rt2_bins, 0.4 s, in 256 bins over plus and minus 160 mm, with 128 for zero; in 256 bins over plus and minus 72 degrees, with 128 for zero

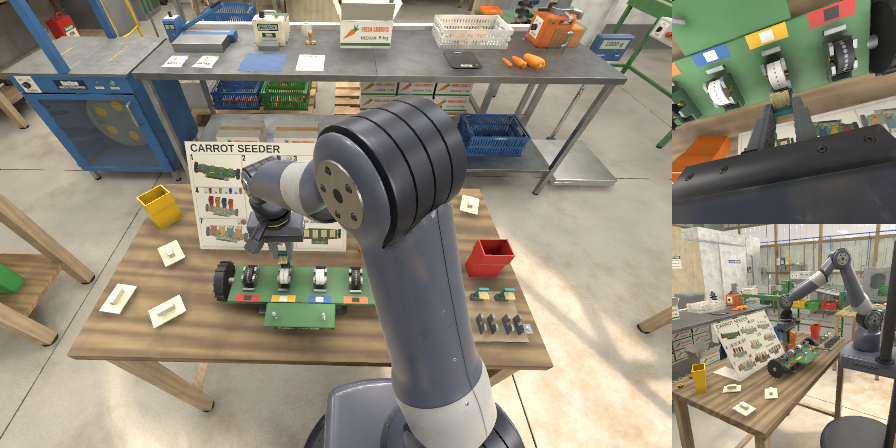R 419 294 135, -1 -1 -100, -2 100 -1, 23. Base. Camera 18 157 716, 65 2 -76, 4 -100 0

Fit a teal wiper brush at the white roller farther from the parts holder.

0 128 128 113 128 128 128 255 128 128 128
